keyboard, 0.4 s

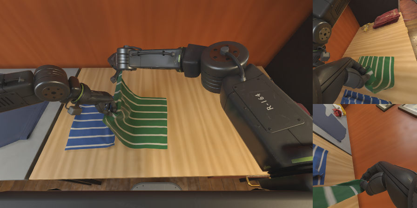R -179 414 497, 0 92 39, -75 -26 61, 0, tips 15 39 101, 18 48 105, 8 47 106, -11 42 102, -23 43 92. L -175 416 249, 1 98 -20, -72 -14 -68, 0, tips 20 -44 100, 17 -54 107, 5 -46 105, -11 -42 102, -24 -43 92. Base. Head 0 54. Camera 1449, 0 81 58, 100 0 0

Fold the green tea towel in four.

R> d1 f44 L> f44
